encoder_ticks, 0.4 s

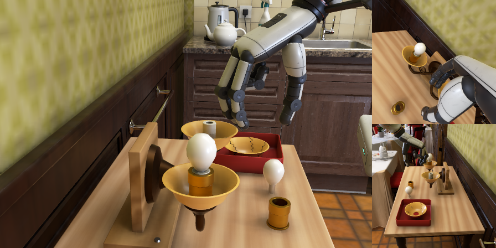R joints -56 2 113 -38 39 34, 411 456 202, 1 0 -100, 86 51 1, 63, tips 22 22 177, 34 106 178, 9 107 178, -14 57 94, -30 56 84. Torso joints 456. Camera 332 1119 413, 30 -90 -33, -95 -32 1
1408,2073,3328,1613,2496,2439,63,22,22,177,34,106,178,9,107,178,-14,57,94,-30,56,84,456

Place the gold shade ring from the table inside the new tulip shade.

1297,2153,3358,1383,2572,2851,53,22,27,177,34,102,178,9,102,178,-15,57,94,-29,56,84,456
